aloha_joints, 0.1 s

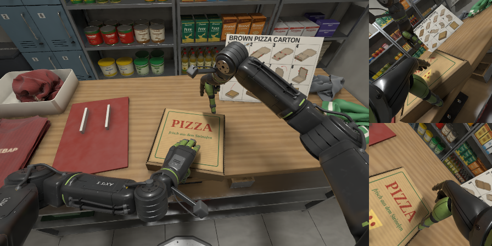R joints 68 23 -57 84 49 -86 33, 583 -87 148, -13 -4 -99, 95 27 -14, 72, tips 15 -13 123, 15 106 124, 6 43 74, -10 40 66, -21 39 60. L joints 47 29 -90 133 -12 -82 76, 370 -19 71, 38 -18 -91, -83 37 -42, 96, tips 15 12 123, 21 -106 124, 4 -106 126, -13 -107 121, -28 -104 102. Torso joints 430. Base. Head 0 49. Camera 102 0 577, 66 0 -75, 0 -100 0
[0.820, 0.514, -1.579, 2.317, -0.214, -1.424, 1.319, 1.00, 0.015, 0.012, 0.123, 0.021, -0.106, 0.124, 0.004, -0.106, 0.126, -0.013, -0.107, 0.121, -0.028, -0.104, 0.102, 1.184, 0.396, -0.997, 1.464, 0.863, -1.495, 0.569, 0.75, 0.015, -0.013, 0.123, 0.015, 0.106, 0.124, 0.006, 0.043, 0.074, -0.010, 0.040, 0.066, -0.021, 0.039, 0.060, 0.430, 0.000, 0.000, 0.000, -0.002, 0.850]

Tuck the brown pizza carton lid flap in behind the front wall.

[0.803, 0.477, -1.604, 2.258, -0.324, -1.391, 1.352, 1.00, 0.015, 0.012, 0.123, 0.022, -0.106, 0.124, 0.004, -0.106, 0.126, -0.013, -0.107, 0.121, -0.028, -0.104, 0.103, 1.178, 0.483, -0.960, 1.607, 0.875, -1.521, 0.601, 0.75, 0.015, -0.013, 0.122, 0.015, 0.106, 0.123, 0.006, 0.043, 0.074, -0.010, 0.040, 0.065, -0.021, 0.039, 0.060, 0.430, 0.000, 0.000, 0.000, 0.001, 0.848]
